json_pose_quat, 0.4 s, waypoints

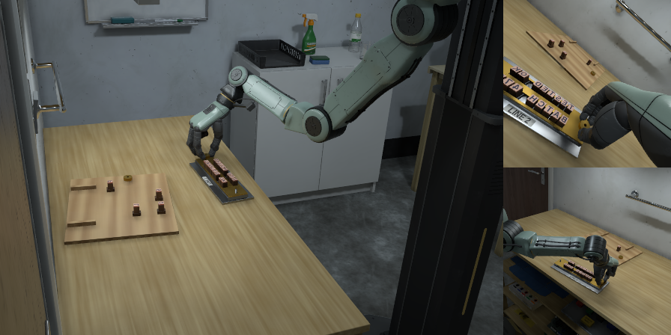R 482 -473 45, 2 0 -100, 99 17 2, 15, tips 18 38 149, 30 71 150, 8 72 150, -13 52 67. Base. Camera 795 1110 774, -26 -86 -43, -96 26 4
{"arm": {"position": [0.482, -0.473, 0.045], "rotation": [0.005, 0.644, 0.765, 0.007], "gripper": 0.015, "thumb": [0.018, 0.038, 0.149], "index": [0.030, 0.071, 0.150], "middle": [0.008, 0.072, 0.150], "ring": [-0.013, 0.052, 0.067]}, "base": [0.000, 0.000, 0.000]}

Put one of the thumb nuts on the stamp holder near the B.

{"arm": {"position": [0.482, -0.472, 0.042], "rotation": [0.004, 0.643, 0.765, 0.007], "gripper": 0.000, "thumb": [0.024, 0.059, 0.142], "index": [0.028, 0.059, 0.145], "middle": [0.008, 0.065, 0.147]}}
